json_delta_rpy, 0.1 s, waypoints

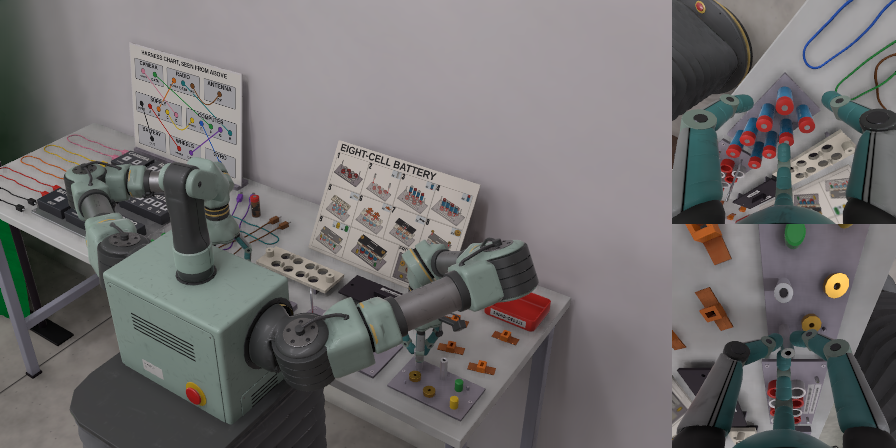R 452 -191 54, 0 1 -100, -87 50 1, 13, tips 0 -10 147, 14 8 147, -14 8 147. L 392 326 105, -1 0 -100, 26 96 0, 84, tips 0 55 147, 41 -24 147, -41 -24 147. Base. Camera -717 -860 1263, 67 51 -55, 59 -81 -3

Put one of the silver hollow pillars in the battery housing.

{"right": {"position": {"x": 0.1, "y": -0.6, "z": 0.3}, "rotation": {"roll": -0.3, "pitch": -0.1, "yaw": -0.1}, "grip": 0.00, "thumb": {"thumb_x": 0.0, "thumb_y": 3.0, "thumb_z": -2.0}, "index": {"index_x": -4.0, "index_y": -2.0, "index_z": -2.0}, "middle": {"middle_x": 4.0, "middle_y": -2.0, "middle_z": -2.0}}, "left": {"position": {"x": -1.0, "y": 1.6, "z": -17.5}, "rotation": {"roll": 0.2, "pitch": -0.3, "yaw": 0.7}, "grip": 0.46, "thumb": {"thumb_x": 0.0, "thumb_y": -8.0, "thumb_z": 0.0}, "index": {"index_x": -10.0, "index_y": 6.0, "index_z": 0.0}, "middle": {"middle_x": 10.0, "middle_y": 6.0, "middle_z": 0.0}}, "base": {"forward": -0.1, "left": -0.2, "turn_left": 0.0}}
